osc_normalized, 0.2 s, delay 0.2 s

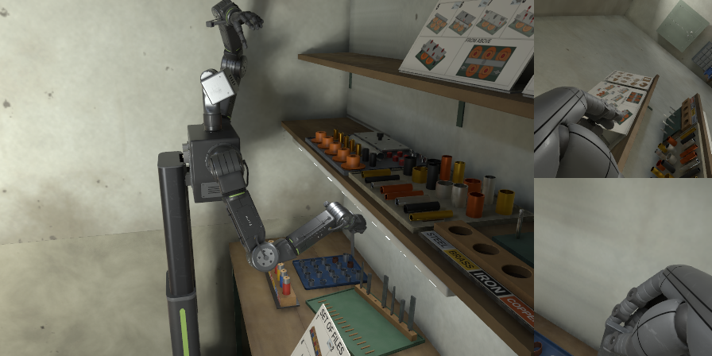R 541 -136 1089, 9 54 -83, 97 13 19, 0, tips 13 33 105, 20 47 105, 4 45 105, -8 36 47, -18 35 43. L 181 -84 1789, 30 -53 -80, -18 79 -59, 81, tips 13 10 103, 18 -89 104, 3 -90 105, -11 -90 102, -24 -88 86. Base. Camera -72 -1580 1816, 19 93 -32, 98 -20 -2

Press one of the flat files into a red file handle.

[-0.174, 0.242, -0.035, 0.058, -0.043, -0.022, 1.00, 0.000, 0.000, 0.000, 0.000, 0.000, 0.000, 0.000, 0.000, 0.000, 0.000, 0.000, 0.000, 0.000, 0.000, 0.000, 0.001, 0.003, 0.000, 0.000, 0.000, 0.000, -1.00, 0.000, 0.000, 0.000, 0.000, 0.000, 0.000, 0.000, 0.000, 0.000, 0.000, 0.000, 0.000, 0.000, 0.000, 0.000, 0.000, 0.000, 0.000]
